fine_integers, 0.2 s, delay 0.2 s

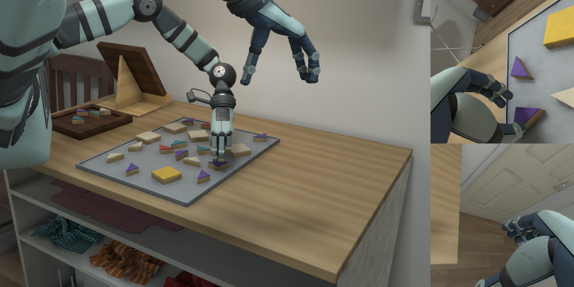R 480 -252 337, 0 0 -100, 100 0 0, 81, tips 13 -10 103, 18 89 104, 3 90 105, -11 90 102. L 506 117 48, 0 0 -100, 29 96 0, 30, tips 12 -18 104, 20 -61 106, 5 -60 106, -8 -34 56. Base. Camera 196 -854 499, 28 88 -38, 96 -30 0
48039,-25171,33676,-22205,-22196,1,8060,1252,-1034,10329,1776,8897,10428,330,8961,10528,-1055,8988,10218,50606,11750,4850,4561,31076,-20,2994,1247,-1799,10433,2031,-6062,10586,505,-6044,10554,-845,-3376,5589,0,0,0

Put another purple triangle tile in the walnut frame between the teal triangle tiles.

48044,-25154,33674,-22201,-22191,9,8060,1251,-1032,10330,1776,8897,10428,329,8961,10529,-1056,8988,10219,50665,11762,2905,4554,31082,-24,2563,1247,-2099,10333,1931,-5762,10486,505,-5844,10454,-845,-3376,5489,-16,8,2
